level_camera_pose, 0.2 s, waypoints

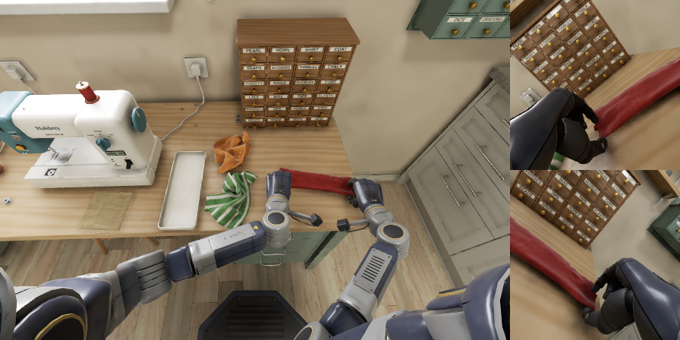R 315 652 367, 2 87 50, 3 -50 87, 15, tips 15 26 124, 15 69 126, 6 43 74, -10 40 66, -21 39 60. L 94 652 394, 7 86 50, -12 50 -86, 14, tips 15 -27 124, 15 -68 126, 6 -44 74, -10 -40 66, -21 -39 59. Base. Head 0 55. Camera 904, 0 82 57, 100 0 0
R579663342502587550503450587015t500500500i500500500m500500500r500500500l500500500 L524663348507586550488550414014t500500500i500500500m500500500r500500500l500500500 B500500500 E500500

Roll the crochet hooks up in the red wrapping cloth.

R579663341502587550503450587018t500498501i499501500 L523663348507586550488550414014i500500499
